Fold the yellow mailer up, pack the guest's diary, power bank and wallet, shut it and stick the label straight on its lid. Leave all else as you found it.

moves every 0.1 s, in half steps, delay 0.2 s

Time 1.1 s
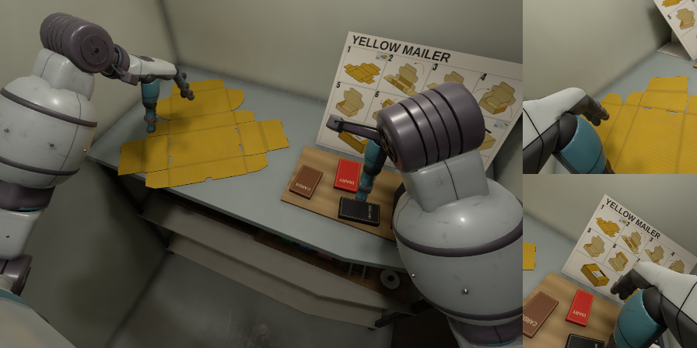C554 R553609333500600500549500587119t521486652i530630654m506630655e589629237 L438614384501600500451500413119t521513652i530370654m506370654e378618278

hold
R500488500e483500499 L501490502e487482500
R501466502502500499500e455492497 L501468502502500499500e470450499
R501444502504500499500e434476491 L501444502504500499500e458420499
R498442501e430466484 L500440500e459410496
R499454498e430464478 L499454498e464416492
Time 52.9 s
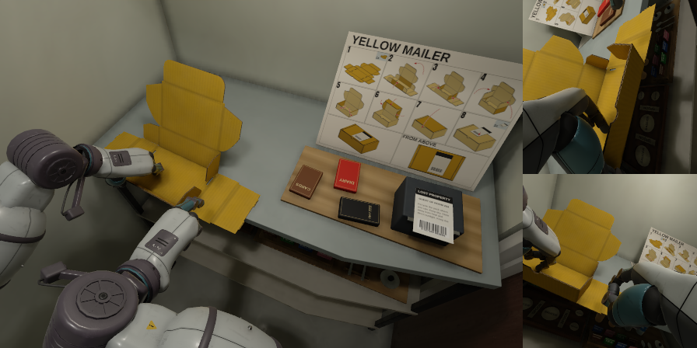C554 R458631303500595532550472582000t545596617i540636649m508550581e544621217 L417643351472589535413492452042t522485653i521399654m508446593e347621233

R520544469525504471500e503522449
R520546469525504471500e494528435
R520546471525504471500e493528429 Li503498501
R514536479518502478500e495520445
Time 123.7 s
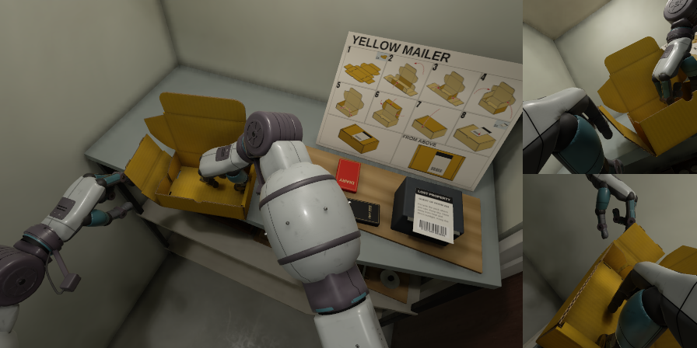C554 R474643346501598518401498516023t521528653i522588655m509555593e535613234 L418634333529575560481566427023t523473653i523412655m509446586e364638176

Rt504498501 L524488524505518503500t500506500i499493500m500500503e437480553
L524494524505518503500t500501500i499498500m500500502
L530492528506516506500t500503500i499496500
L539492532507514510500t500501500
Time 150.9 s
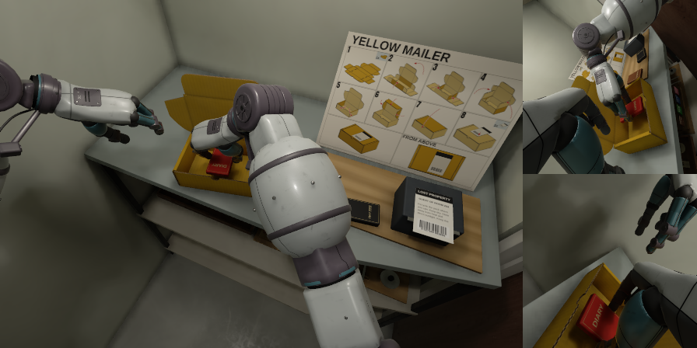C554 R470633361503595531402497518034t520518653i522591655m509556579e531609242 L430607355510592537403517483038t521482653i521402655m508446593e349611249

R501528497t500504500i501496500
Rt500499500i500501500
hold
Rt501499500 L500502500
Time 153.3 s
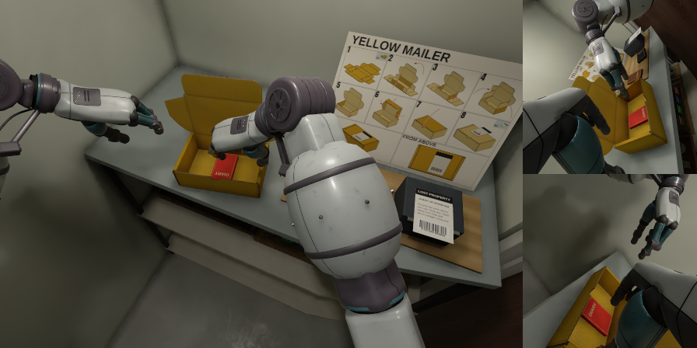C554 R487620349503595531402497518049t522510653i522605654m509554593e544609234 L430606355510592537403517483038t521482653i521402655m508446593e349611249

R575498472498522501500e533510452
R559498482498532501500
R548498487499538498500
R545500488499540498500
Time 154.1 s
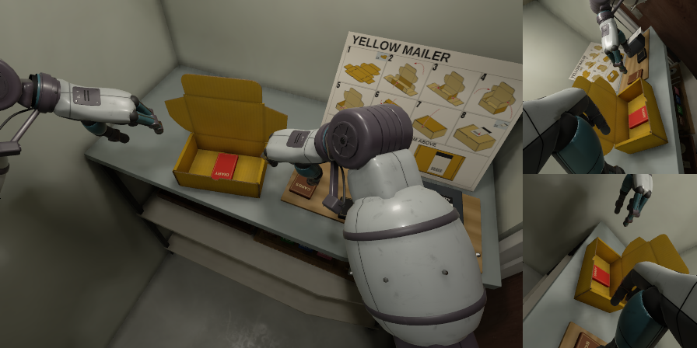C554 R516619339515595527418497557049t522510653i522605654m509554593e558613214 L430606355510592537403517483038t521482653i521402655m508446593e349611249

R543502491499542498500e490518476
R543500491501542497500e487518477
R543500489502542499500e485518479
R545500488499542498500
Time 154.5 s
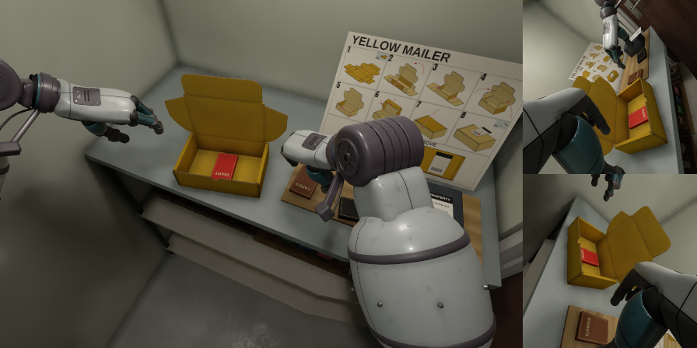C554 R525619337522595521438497578049t522510653i522605654m509554593e557617209 L430606355510592537403517483038t521482653i521402655m508446593e349611249

R545502490499542498500
R544500493499542498500
R543500491499540498500
R543500491499540498500
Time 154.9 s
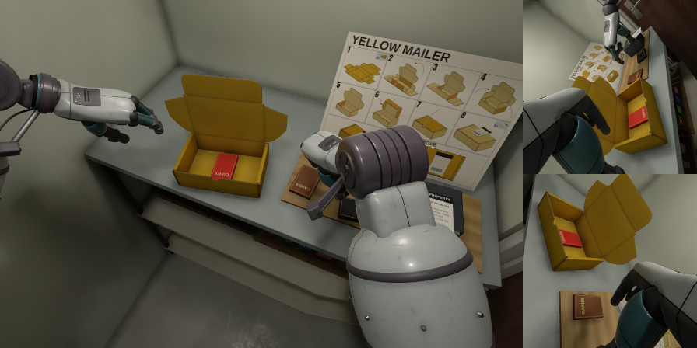C554 R533619335527595515460497592049t522510653i522605654m509554593e555619207 L430606355510592537403517483038t521482653i521402655m508446593e349611249

R545500490499542498500
R545500490499542498500
R543500491499542498500
R543500491499542498500
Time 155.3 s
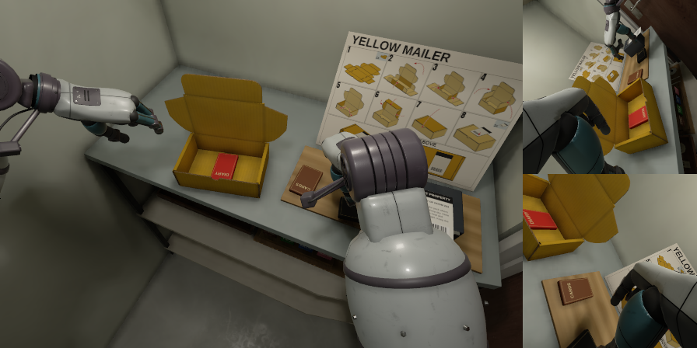C554 R542619333530595506488497599049t522510653i522605654m509554593e552621206 L430606355510592537403517483038t521482653i521402655m508446593e349611249

R544500493499542498500
R542500493499538498500
R528500495499526498500
hold
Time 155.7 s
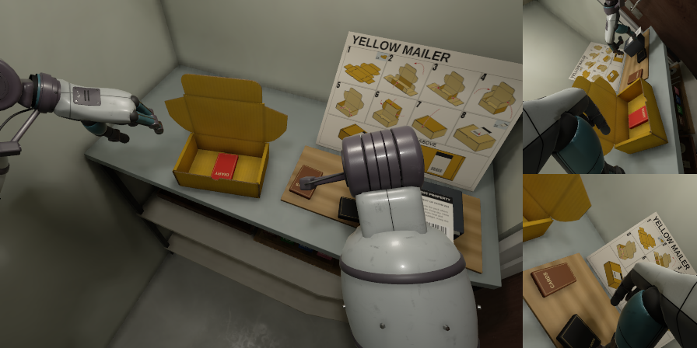C554 R552619330530595496520497598049t522510653i522605654m509554593e548622208 L430606355510592537403517483038t521482653i521402655m508446593e349611249

hold
hold
hold
R503538497
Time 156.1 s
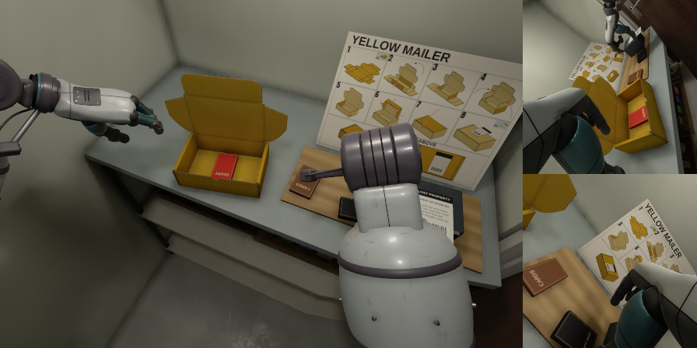C554 R554619330530595495525497597049t522510653i522605654m509554593e547622209 L430606355510592537403517483038t521482653i521402655m508446593e349611249

R507576496
R506598494
R505584494
R501568497
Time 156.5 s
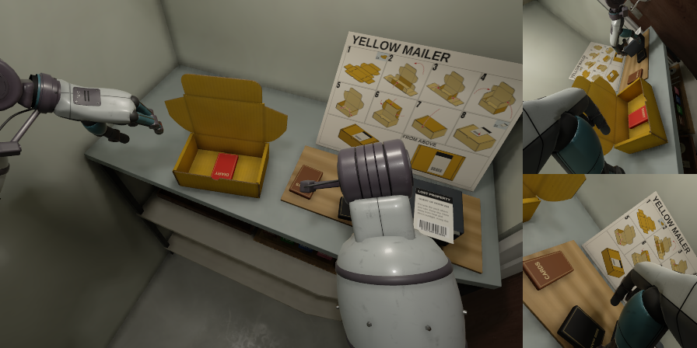C554 R555628329531595494525498597049t522510653i522605654m509554593e546624205 L430607355510592537403517483038t521482653i521402655m508446593e349611249

R499556498
R500534500
hold
hold
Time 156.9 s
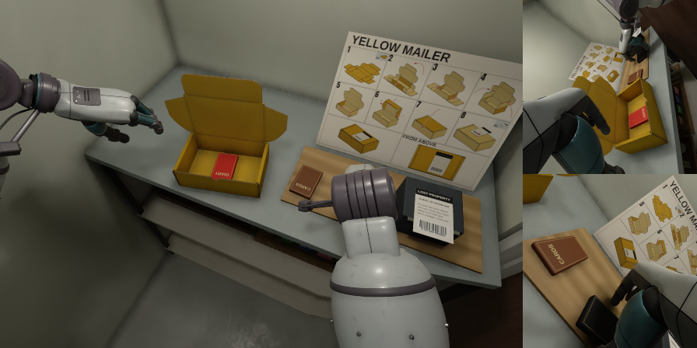C554 R555641329531595494525498597049t522510653i522605654m509554593e545627199 L430606355510592537403517483038t521482653i521402655m508446593e349611249

Ri500501500
Rt500505500i500496500
Rt500508500i500492500
Rt500511500i500489500
Rt500511500i501488500
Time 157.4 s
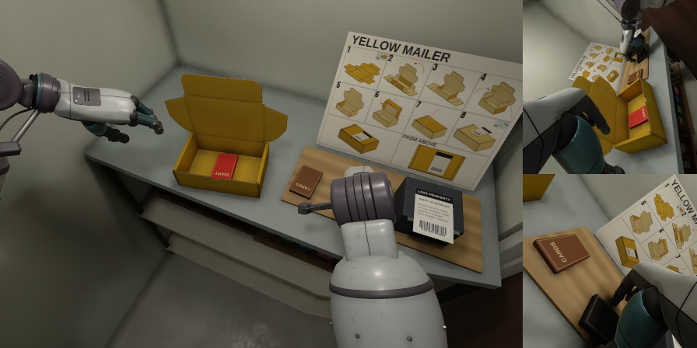C554 R555642329531595495525497597046t522513653i521603654m509554593e544627198 L430606355510592537403517483038t521482653i521402655m508446593e349611249

Rt499500500i501488500
Rt499497500i501488500
Rt500502500i500498500
Rt501509499i501497499m500500497
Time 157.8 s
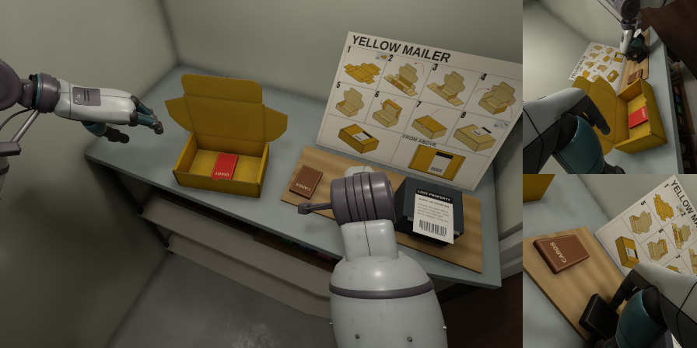C554 R555642329531595495525497597034t521519653i522593655m509554593e544627198 L430606355510592537403517483038t521482653i521402655m508446593e349611249

Rt501511499m500499496
Rt501513499i501492499
Ri501490499m500500496
Rt501512499i501489499m500500496
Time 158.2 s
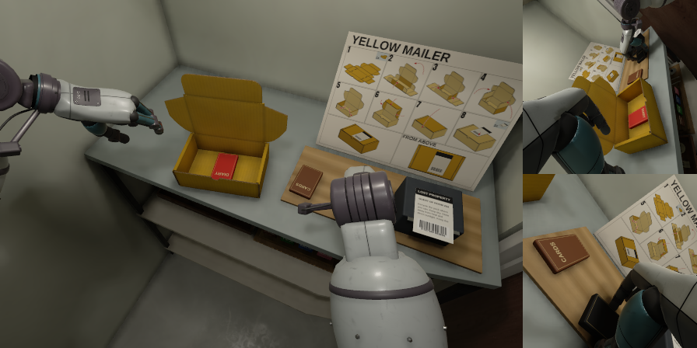C554 R555642329531595495525497597033t521520653i522593654m509554590e544627198 L430606355510592537403517483038t521482653i521402655m508446593e349611249

Rt501513498i501488498m500500496
R500494500t501515498m500500496
R500458500t501516498i501487498
R501414502t501516498i502486498m500501497
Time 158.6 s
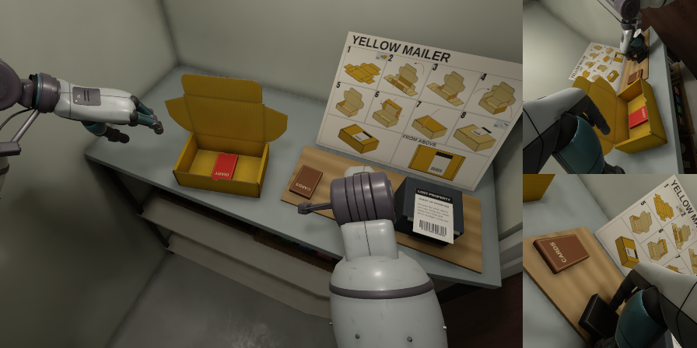C554 R555642329531595495525497597032t521520653i522592654m509554585e544627198 L430606355510592537403517483038t521482653i521402655m508446593e349611249

R497390505502496499500
R492400502500492500500t501517497i502484497m500501497
R482430503498484501500
R473454506498476501500
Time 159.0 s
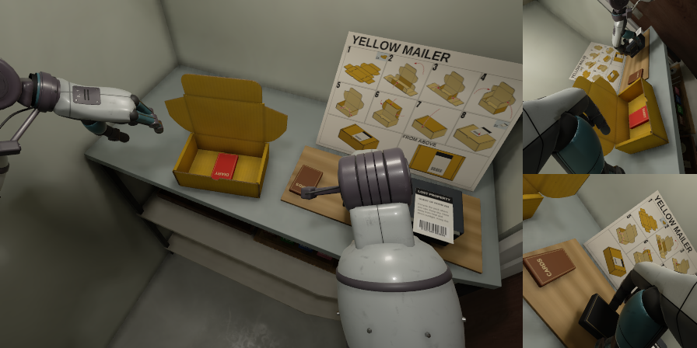C554 R554624329531595496522497598032t522521653i522592655m509555581e547624205 L430606355510592537403517483038t521482653i521402655m508446593e349611249

R463482509500468500500
R459492511500464500500i502483497m500501499
R457500509501462502500
R455500512501460502500
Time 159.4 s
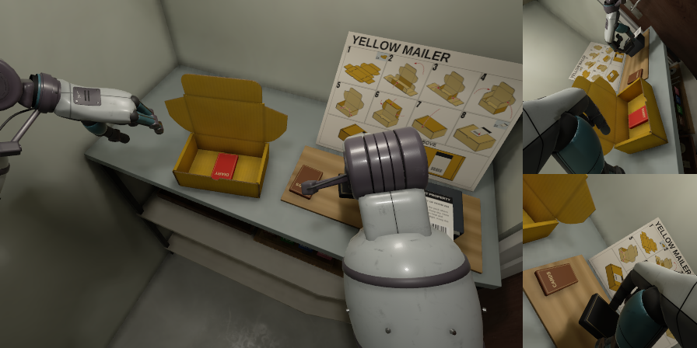C554 R549618331532595501505497600032t522522653i522592655m509555580e549622207 L430606355510592537403517483038t521482653i521402655m508446593e349611249

R455502510501460502500
R455502512501460502500
R457502511501460502500
R457502511501460502500
